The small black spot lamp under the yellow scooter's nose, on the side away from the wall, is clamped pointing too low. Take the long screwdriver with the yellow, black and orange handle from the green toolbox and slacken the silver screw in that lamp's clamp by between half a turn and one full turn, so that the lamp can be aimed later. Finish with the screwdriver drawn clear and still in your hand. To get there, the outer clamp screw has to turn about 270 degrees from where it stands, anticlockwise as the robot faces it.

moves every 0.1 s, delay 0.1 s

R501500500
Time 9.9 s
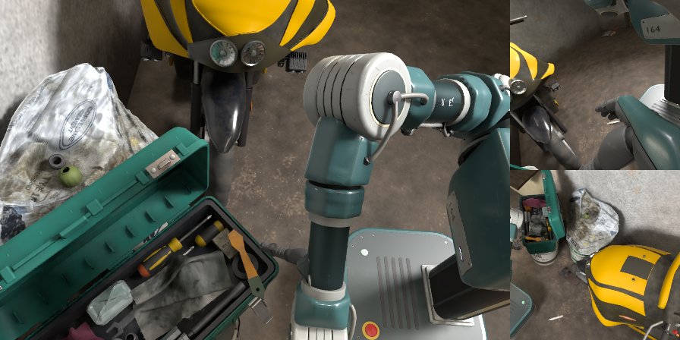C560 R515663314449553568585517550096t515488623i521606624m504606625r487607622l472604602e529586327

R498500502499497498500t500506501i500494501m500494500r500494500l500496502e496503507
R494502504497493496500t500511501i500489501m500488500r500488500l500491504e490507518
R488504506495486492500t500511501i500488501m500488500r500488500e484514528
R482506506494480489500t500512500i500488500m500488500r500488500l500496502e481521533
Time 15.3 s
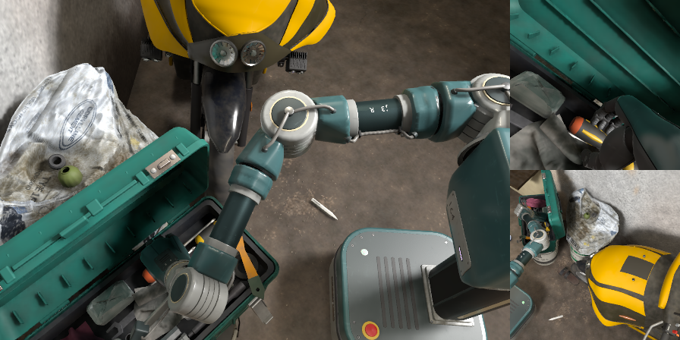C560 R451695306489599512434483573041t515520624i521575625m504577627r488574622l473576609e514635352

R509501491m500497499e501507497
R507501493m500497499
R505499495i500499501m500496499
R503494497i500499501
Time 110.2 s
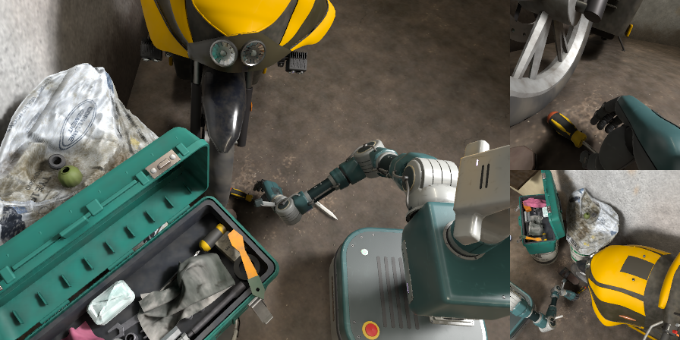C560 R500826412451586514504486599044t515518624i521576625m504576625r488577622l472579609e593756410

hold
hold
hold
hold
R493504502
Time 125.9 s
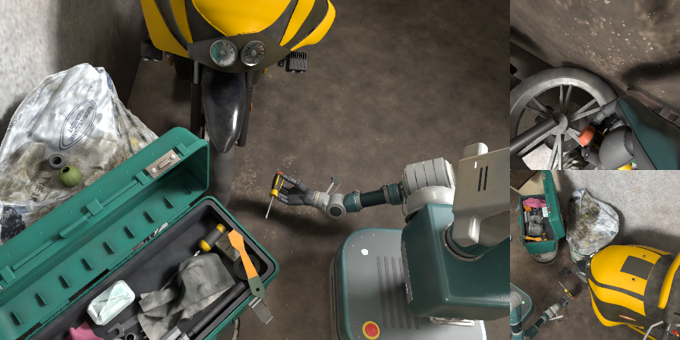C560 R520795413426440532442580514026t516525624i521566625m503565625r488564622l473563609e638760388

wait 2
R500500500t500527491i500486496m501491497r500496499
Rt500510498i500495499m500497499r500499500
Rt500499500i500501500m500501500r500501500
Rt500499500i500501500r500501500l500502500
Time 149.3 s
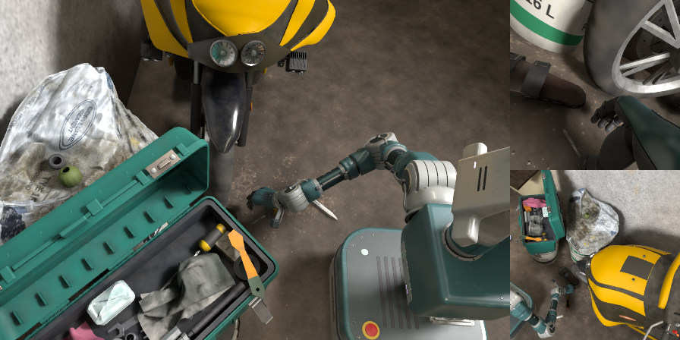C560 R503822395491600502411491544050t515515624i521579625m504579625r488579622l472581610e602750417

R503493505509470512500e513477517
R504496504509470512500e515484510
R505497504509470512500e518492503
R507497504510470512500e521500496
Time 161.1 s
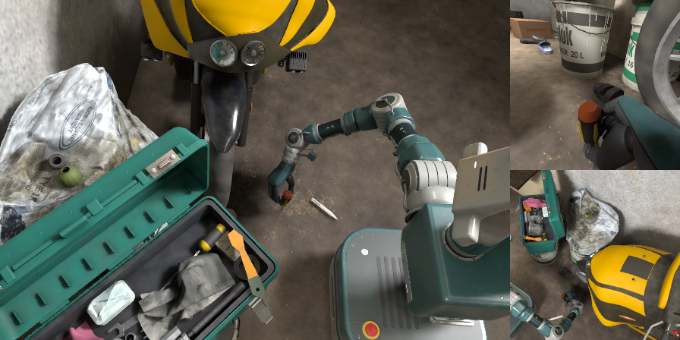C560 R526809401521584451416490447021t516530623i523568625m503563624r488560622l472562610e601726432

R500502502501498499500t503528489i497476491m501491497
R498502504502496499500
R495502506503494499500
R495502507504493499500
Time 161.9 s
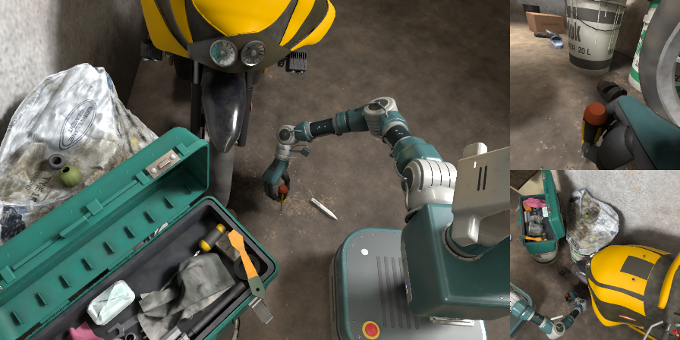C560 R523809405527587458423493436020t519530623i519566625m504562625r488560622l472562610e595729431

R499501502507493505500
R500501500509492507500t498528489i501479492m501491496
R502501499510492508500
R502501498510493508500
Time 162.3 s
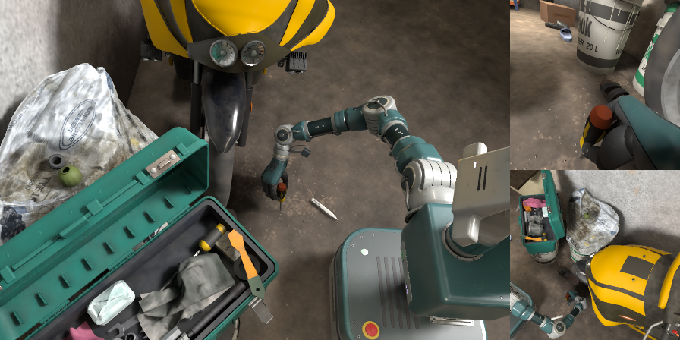C560 R522809406523593471432495427019t516530623i521565625m504562625r488560622l472562610e595727432

R502502498509493509500
R502503498509493509500
R502503498509493509500
R503503498509493509500
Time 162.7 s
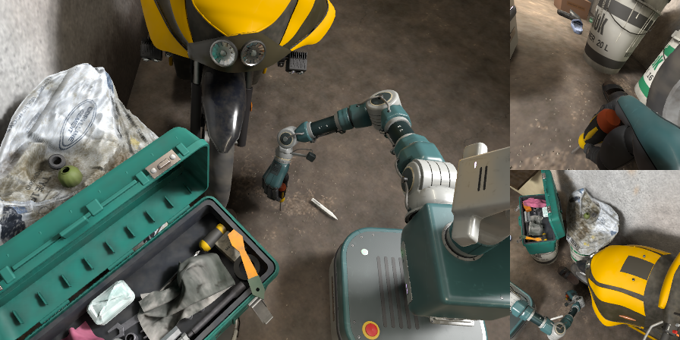C560 R522809405514598484440496420018t514530623i521565624m505562625r488560622l472562610e597723434

R503503499508494508500
R502503500506496506500
hold
hold
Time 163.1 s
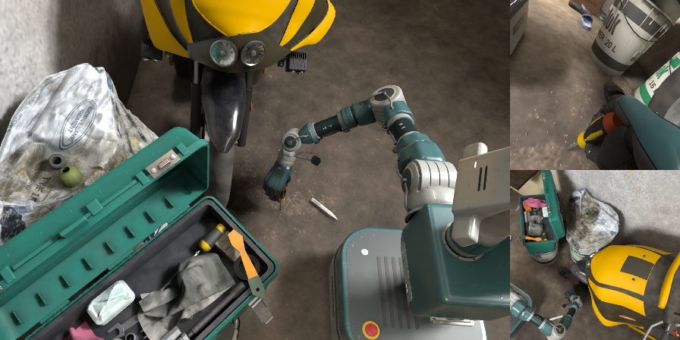C560 R522810405507599492445497417018t514530623i521565624m505562625r488560622l472562610e599720435

R502503500
R501503501
R500503504
R498503507500500500500
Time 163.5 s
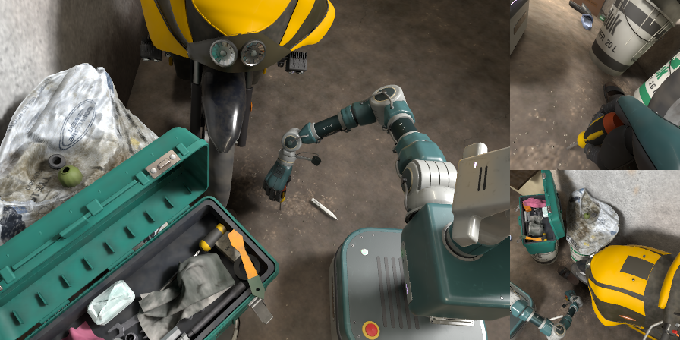C560 R522810406507599492445497417018t514530623i521565624m505562625r488560622l472562610e599720435

R497503508
R498503507501500501500
R499503505504500502500t504527490
R500503503506500502500
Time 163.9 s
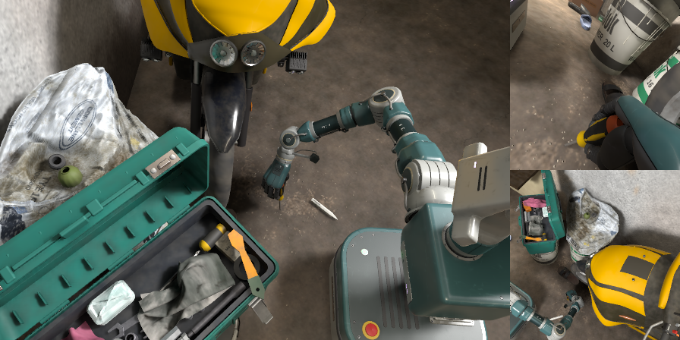C560 R521810408505600492445496417018t513530623i521565624m505561625r488560622l472562610e598721434

R501502502506500502500
hold
R502502501503500501500
hold
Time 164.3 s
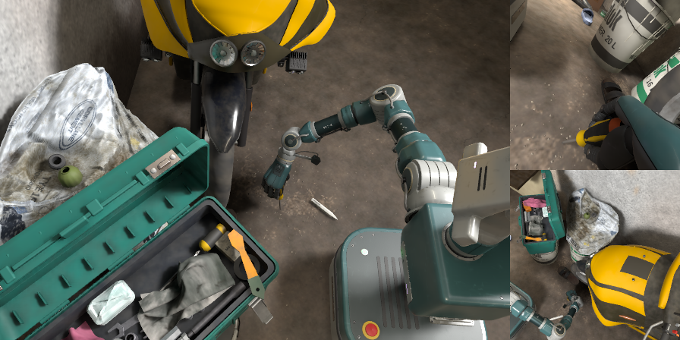C560 R521810408503600496445498416018t514529623i521564624m505561624r488560622l472562610e599720435

hold
Rt505528489
R501503501t504521493i499484495m500495497
R501505501t503516495i499487496m500496498
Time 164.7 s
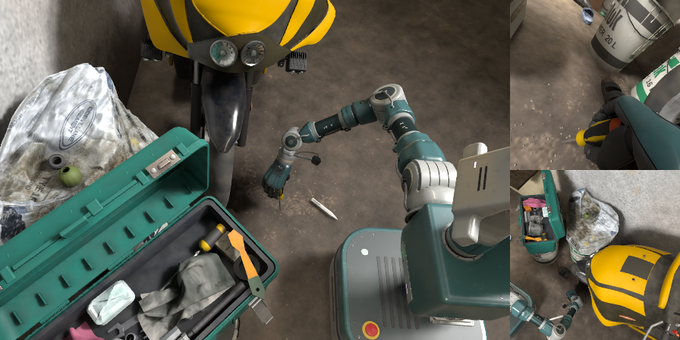C560 R521810409502600497445499417018t514529623i521564624m505561624r488560622l472562610e599719435

R502506500t502513497i499489497m500497499
Rt502510498i500490498m500498500
R503506499t502509498i500492498m500499499
Ri500493498
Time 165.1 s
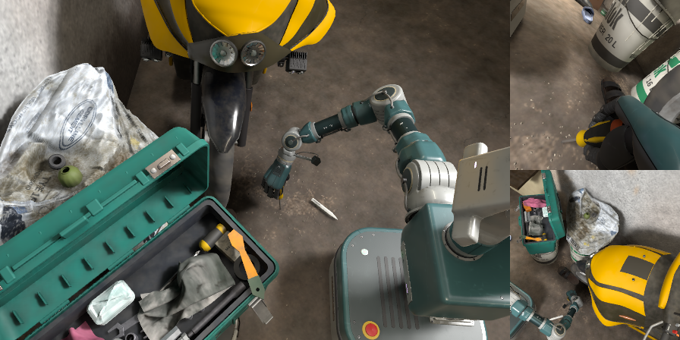C560 R521810409502600497445499417020t514528624i521564624m504560624r488560622l472562610e599720435

R502506499t502509498i500494498m500501500
R502506500t502508499i500494499
R502506499t502507499i500495499
R502506499
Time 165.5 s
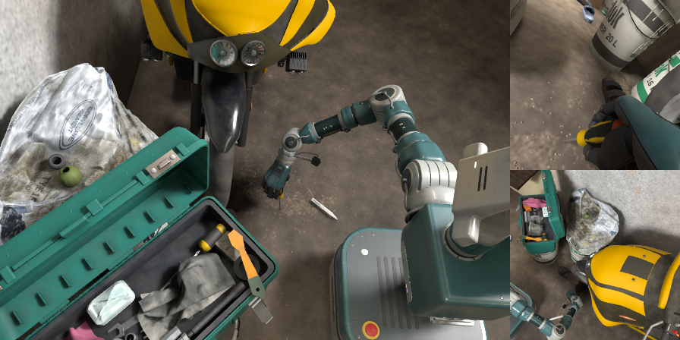C560 R521811409502600498445500416020t514527624i521564624m504561624r488560622l472562610e599720435

hold
R503506499
hold
Rt502507498
Ri499496499
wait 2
R502505499
R502506498
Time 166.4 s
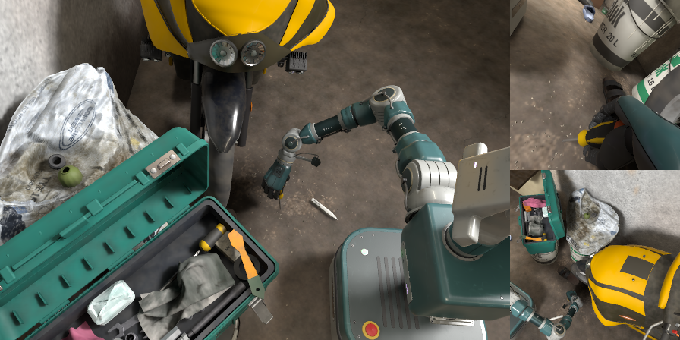C560 R521812409502600498445500416021t514527624i521564624m504561624r488560622l472562610e599721434

R502507498
R502507498
R502507499
R503508499
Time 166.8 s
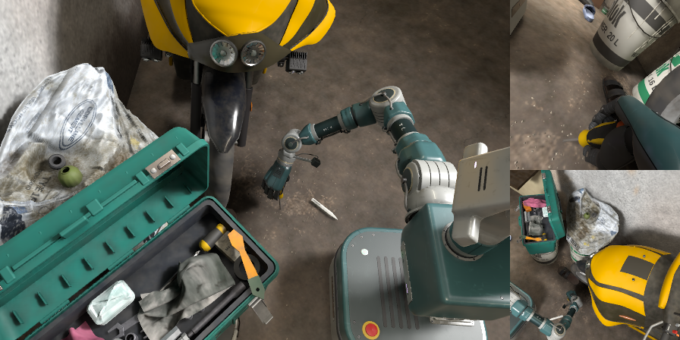C560 R521813409502600498445500416021t514526624i521564624m504561624r488560622l472562610e599721434

R503508498t502507499
R503508498
R503509498
Rt502508499
Rt501509498i500498500
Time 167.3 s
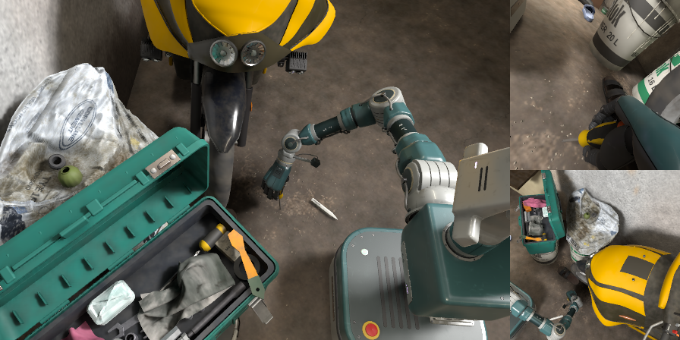C560 R520813409502600498445500417021t515526624i521564625m504561624r488560622l472562610e598722434

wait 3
Rt502513497i500495499
R504509498t503524492i500489497m500496499
Rt504534487i500484495m500494498
Rt504534486i499484494
R504510498t504535486i499483494m500494498r500498500l500498500
R504510497
hold
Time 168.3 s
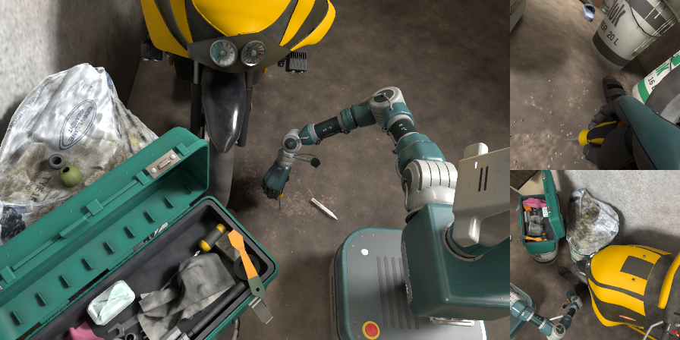C560 R520813409502600498445500417018t514528624i521563625m504559624r488559622l472561610e598722434

hold
hold
R504509498
hold
hold
R504510497
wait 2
R504509497
R504507497
R504503497e500500497
R504497498e500494497
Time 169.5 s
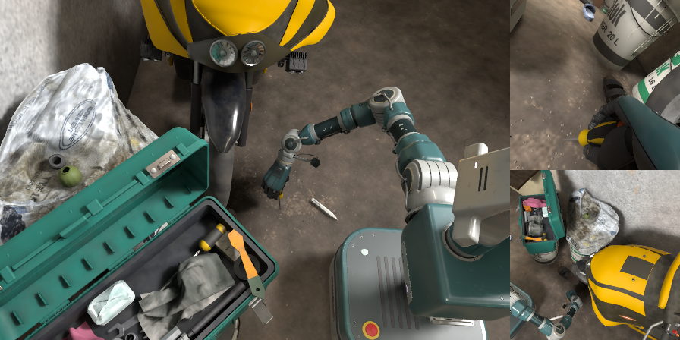C560 R521813409503600498445500416018t514528624i521563625m504559624r488558622l472560610e598721434

R503488498e500488497
R500479499e500481499
R500473500e500476500
R499470500e500473501
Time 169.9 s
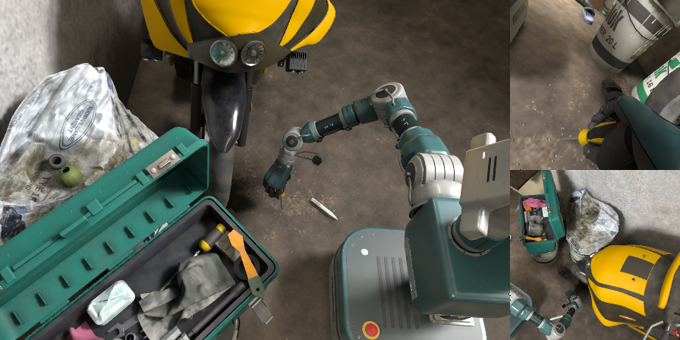C560 R521806408503600498445500416018t515529624i522564625m504559624r488558622l472560610e599714434

R500470500e500473501
R500472500e500475501
R500476500e500478500
R500477500e499480499
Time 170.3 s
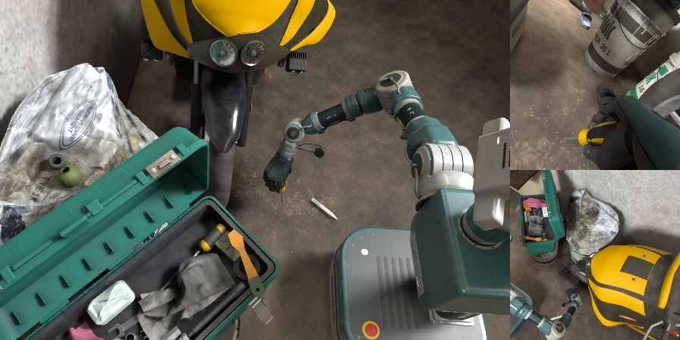C560 R522795408503600498445500416018t515529624i522564625m504559624r488558622l472560610e599703434

R500477500e499479499
R500476500e500478499
R500476500i499481493m501493497e499478500
R500478500e499480499
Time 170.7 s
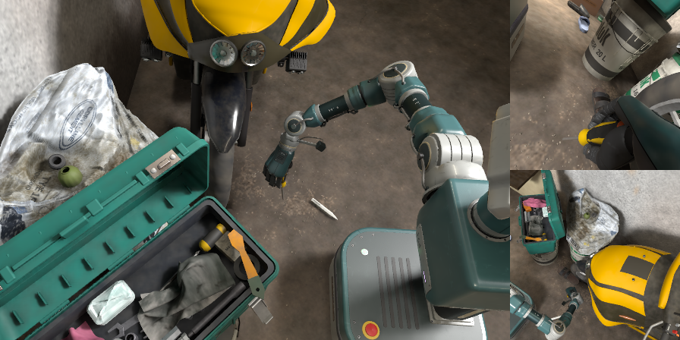C560 R521787408503600498445500416018t515529624i522564625m504559624r488558622l472560610e599696434

R501476500e500479500
R501478499e500480499
R500476499e500478500
R500478499e499480499
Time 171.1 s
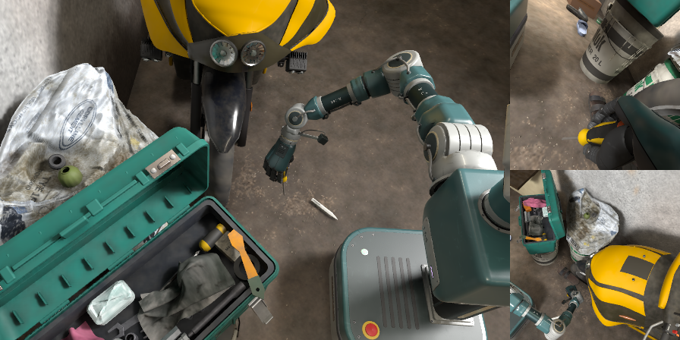C560 R522777408503600498445500416018t515528624i522564625m505559624r488558622l472560610e599685434

R500476500e499479499
R501476500e500478499
R500476500e499478499
R500475499e499477500
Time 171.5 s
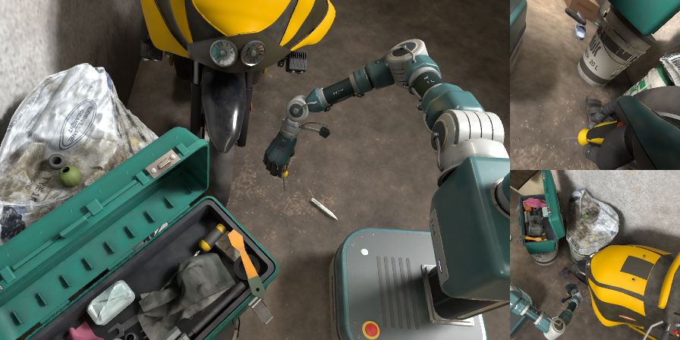C560 R521767408503600498445500416018t515528624i522564625m505559624r488558622l472560610e599675434

R500477499e499479500
R500477500e500480500
R501479500e500481499
R501477500e500479499
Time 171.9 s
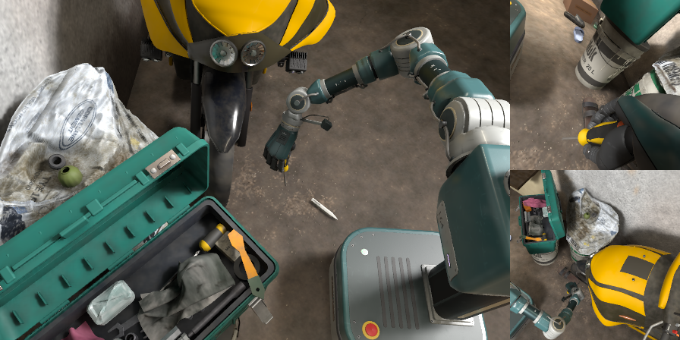C560 R521758408503600498445500416018t515528624i522564625m505559624r488558622l472560610e599666434

R501478499e499480499
R500481499e499483498
R500487499e498488498
R500492500
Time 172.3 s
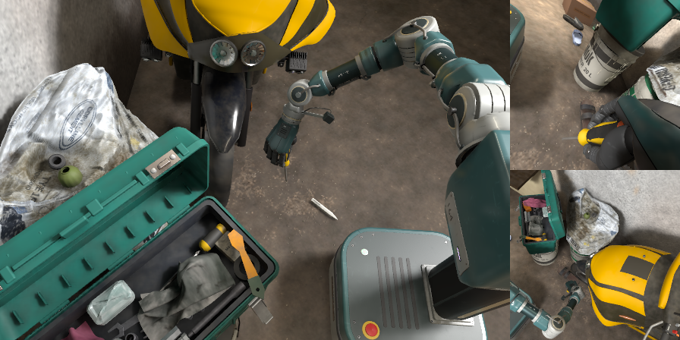C560 R521752408503600498445500416018t515528624i522564625m505559624r488558622l472560610e599660434

hold
hold
R501503505498505508500
R501508510497510517500
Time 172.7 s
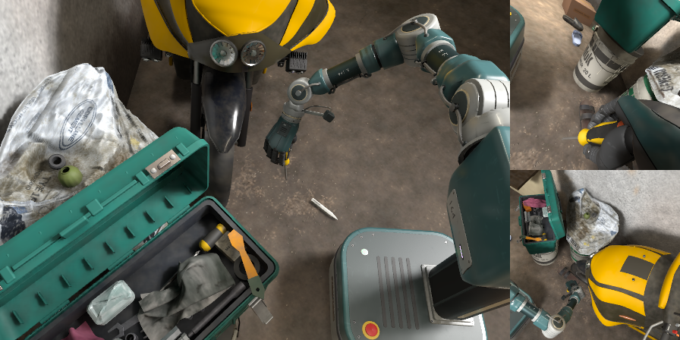C560 R521751409499600497444497417018t515528624i523564625m505559624r488558622l472560610e600658434

R503511513498515521500
R503509511501517521500
R504506508504519520500
R505502505507520519500
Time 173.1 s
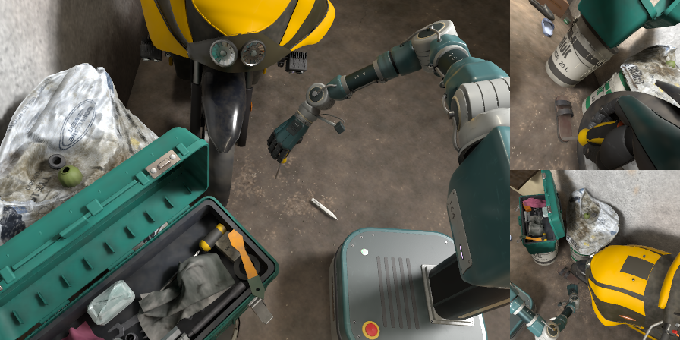C560 R521755413471596500430478432018t515528624i523564625m505559624r488558622l472560610e614663430

R504497501510522516500
R503492497512523514500
R500487493515525510500
R498483491517525507500
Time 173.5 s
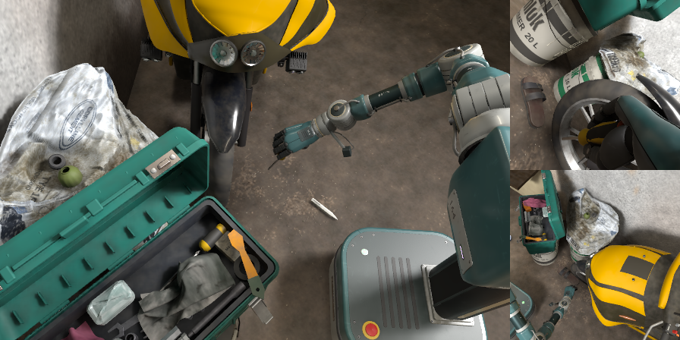C560 R522753414457586526416473452018t515528624i523564625m505559624r488558622l472560610e629671420

R498477490518525505500
R501474492518524504500e500510492
R504471495519523505500e503520483
R504471499520521507500e506528474
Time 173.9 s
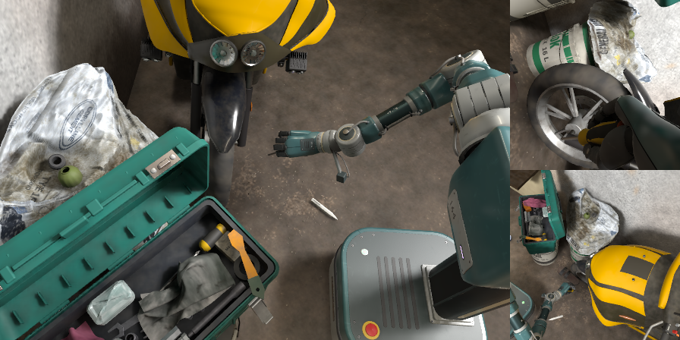C560 R522742412465572560406475475018t515528624i523564625m505559624r488558622l472560610e630675417

R501471501520520509500
R497471502520519510500
R495472501521519511500t505534486
R495473502521519512500
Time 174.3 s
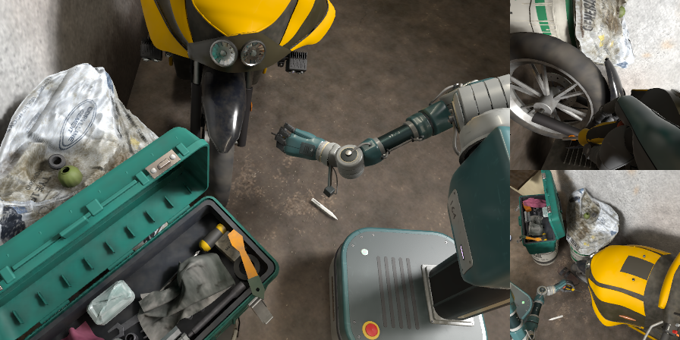C560 R522731413475552582406468491018t515528624i523564625m505559624r488558622l472560610e631685407

R494474502521518513500
R494474503521518513500e476526473
R495474502521518513500e471522477
R495474502521518514500
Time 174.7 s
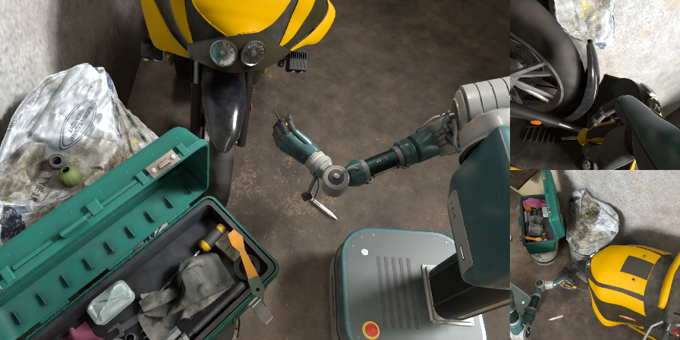C560 R520719415491522597412452503018t516529624i523564625m505559624r488558622l472560610e624698393

R495475502522517514500
R495476505520516513500
R497484513513510509500
R499493521
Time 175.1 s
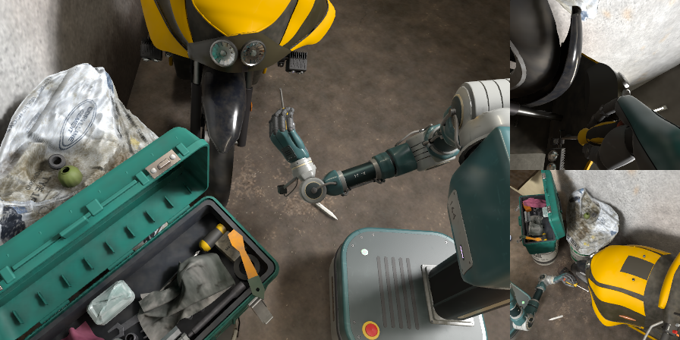C560 R519709417512495599425435506018t516529624i523564625m505559624r488558622l472560610e612705386

R500498524
R500499521500500500500
R500499515
R500499510
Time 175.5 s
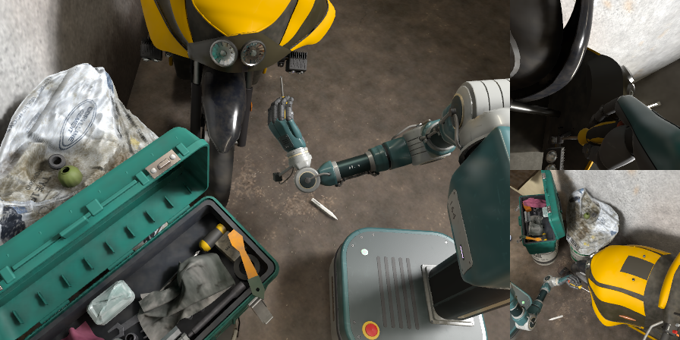C560 R519708426514493599426433506018t516529624i523564625m505559624r488558622l472560610e609704389

R500499504
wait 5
R501499499
hold
hold
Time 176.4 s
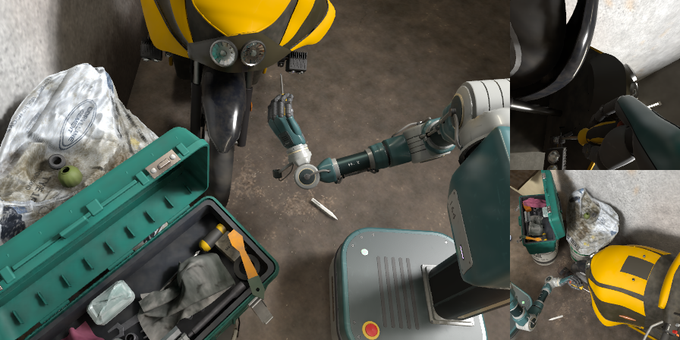C560 R519708427514493599426433506018t516529624i523564625m505559624r488558622l472560610e609703390

hold
R501500503
R501501507t503533486
R501502509
R500502508
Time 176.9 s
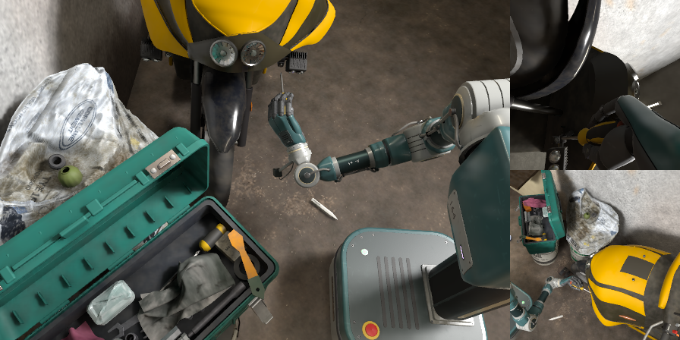C560 R519709430514493599426433506018t516529624i523564625m505559624r488558622l472560610e610703391

R500501507500501500500
R500500505
R501499504
R501498503
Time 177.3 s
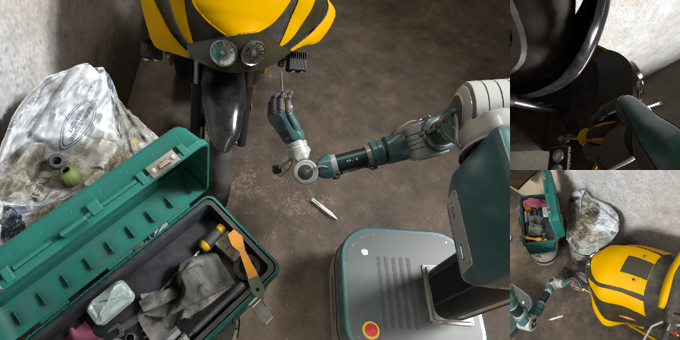C560 R519709432515493599426433506018t516529624i523564625m505559624r488558622l472560610e609703391

R501498503
R500498502
hold
hold
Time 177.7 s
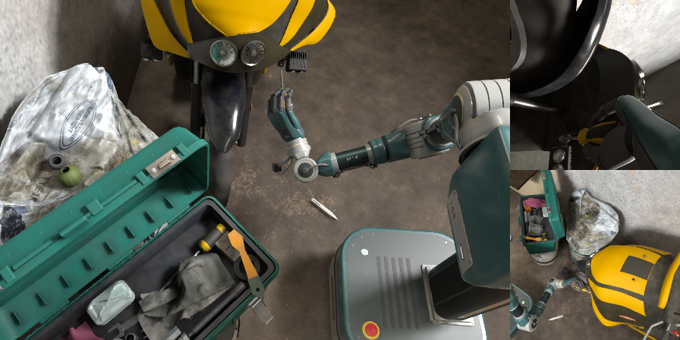C560 R519709433515493599426433506018t516529624i523564625m505559624r488558622l472560610e609702392

hold
R501498500
hold
R500497501
R500497502
R500497503
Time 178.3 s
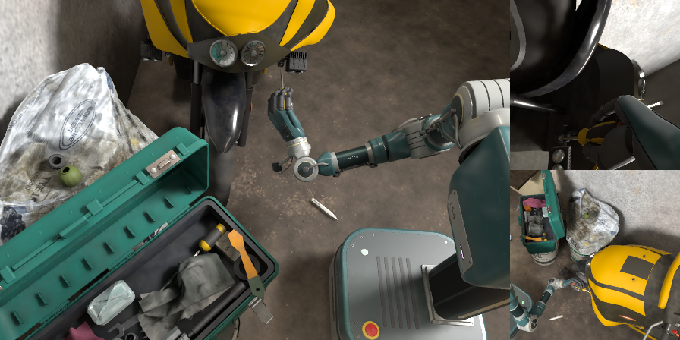C560 R519708434515493599426433506018t516529624i523564625m505559624r488558622l472560610e609702393

hold
R501498502
R501498502
R500498502
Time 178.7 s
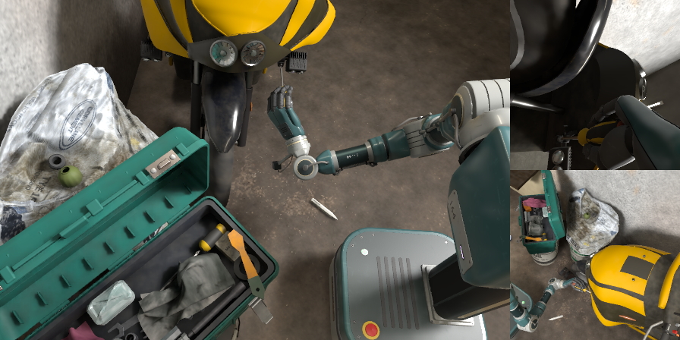C560 R519708435515493599426433506018t516529624i523564625m505559624r488558622l472560610e609702393

R500499499
hold
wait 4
R501501500
hold
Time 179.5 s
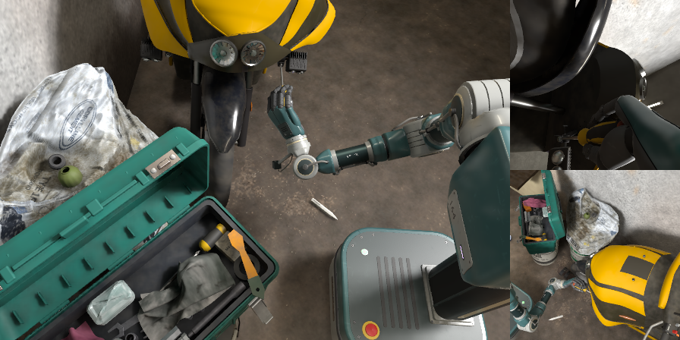C560 R519707435515493599426433506018t516529624i523564625m505559624r488558622l472560610e609702393

hold
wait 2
R501500501
R501500503
R500500503
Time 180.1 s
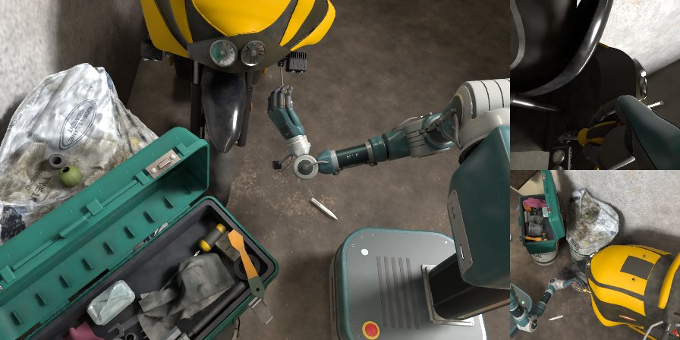C560 R519708435515493599426433506018t516529624i523564625m505559624r488558622l472560610e609702393

R500499503
R500499504
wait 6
R501499506
R501499509
R501499511
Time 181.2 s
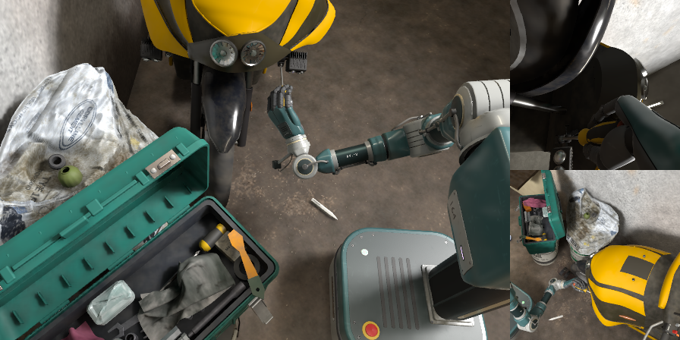C560 R518708436514493599426433506018t515528624i523564625m505559624r488558622l472560610e609702393

R501499512t504534485i498482493m500494497
R501499512
R502499514
hold
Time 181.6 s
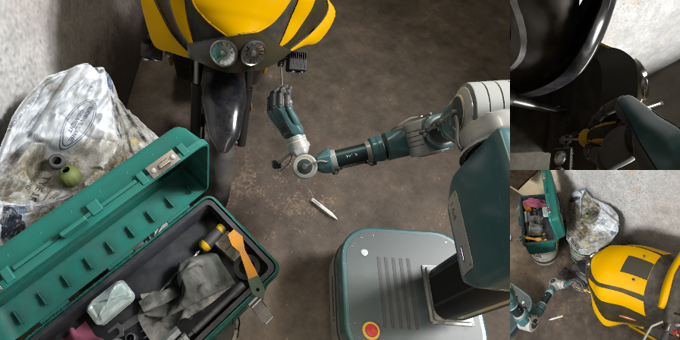C560 R518708436514493599426433506018t514528624i522563625m504559624r488558622l472560610e609702393

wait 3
R502499515500500497500
R502499515501500491500
R502499515501501487500
R501499514500501486500
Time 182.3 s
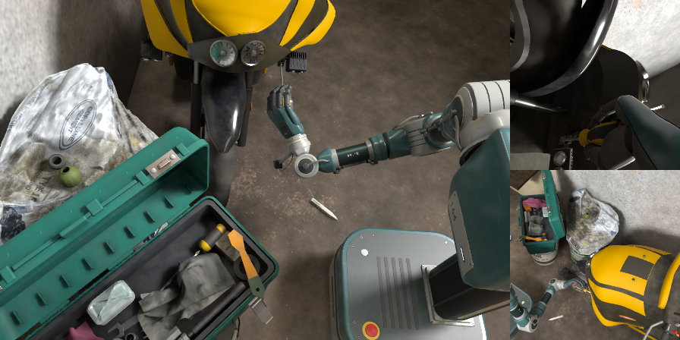C560 R518708436513492599422437505018t514528624i522563625m504558623r488558622l472560610e610701394

R501498514500501486500
R502498514501500485500
R502499514501500485500
R502499514500500485500
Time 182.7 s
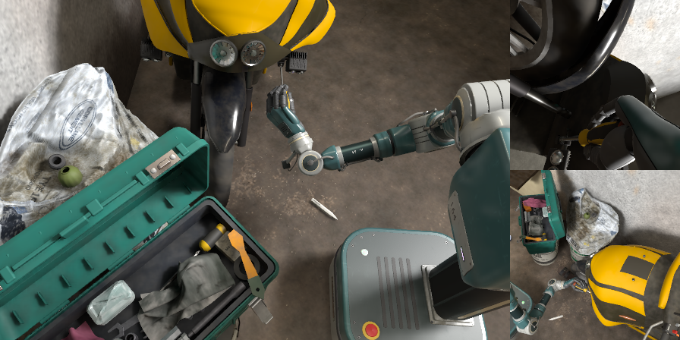C560 R518708436511488599410456505018t514528624i522563625m504558623r488558622l472560610e614699397

R502498515500501485500
R502498514501501485500
R502499514501501485500
R502499514501500485500
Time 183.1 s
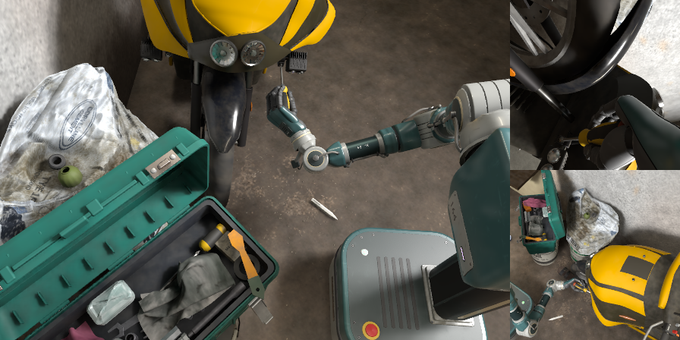C560 R518709436509486599403476505018t514528624i522563625m504558623r488558622l472560610e616697398

R502498515500500486500
R502498515500500486500
R502498514501501485500
R502499514501501485500
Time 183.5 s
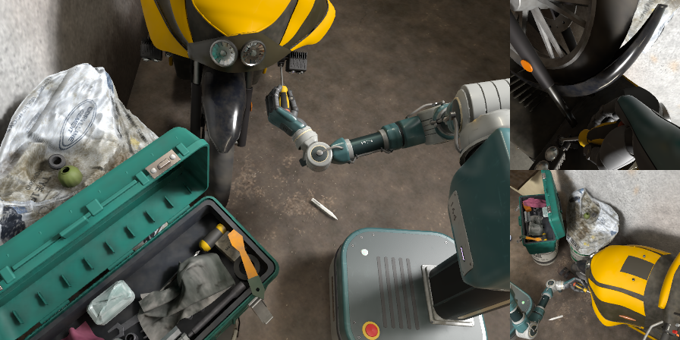C560 R518709436505484599400495505018t514528624i522563625m504558623r488558622l472560610e618696400

R501498514501501488500
hold
hold
R502498514500500499500
